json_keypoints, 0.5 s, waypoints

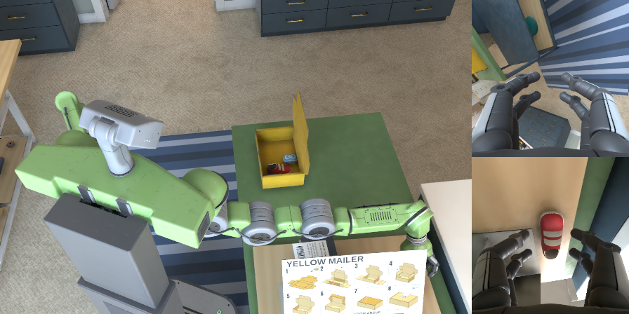R 314 -810 855, -20 -24 -95, 44 -89 13, 65, tips 19 -41 147, 18 40 147, -18 40 147, -18 -41 147. L 484 428 886, 28 -50 -82, -4 85 -53, 33, tips 18 24 146, 18 -24 147, -18 -24 146, -18 24 146. Base. Camera -533 -601 2350, 57 28 -78, 38 -92 -5
{"right": {"points": [337.0, -781.2, 969.4, 294.7, -772.4, 849.6, 332.5, -847.7, 860.9], "thumb": [18.7, -40.7, 147.0], "index": [18.4, 40.3, 147.0], "middle": [-18.4, 40.4, 146.5], "ring": [-18.4, -40.8, 146.8]}, "left": {"points": [449.6, 488.0, 983.8, 482.7, 450.3, 871.6, 484.7, 405.8, 899.5], "thumb": [18.5, 24.3, 146.1], "index": [18.4, -24.3, 146.6], "middle": [-18.4, -24.2, 146.3], "ring": [-18.4, 24.4, 146.2]}, "base": [0.0, 0.0, 0.000]}

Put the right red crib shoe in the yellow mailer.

{"right": {"points": [333.0, -785.9, 950.4, 291.5, -777.2, 830.3, 329.0, -852.8, 842.2], "thumb": [18.6, -41.2, 146.9], "index": [18.4, 39.9, 147.0], "middle": [-18.4, 39.9, 146.5], "ring": [-18.4, -40.3, 146.8]}, "left": {"points": [449.5, 487.9, 983.7, 482.6, 450.2, 871.6, 484.6, 405.8, 899.4], "index": [18.4, -24.9, 146.5], "middle": [-18.4, -24.1, 146.4], "ring": [-18.4, 24.7, 146.3]}, "base": [0.0, 0.2, 0.000]}
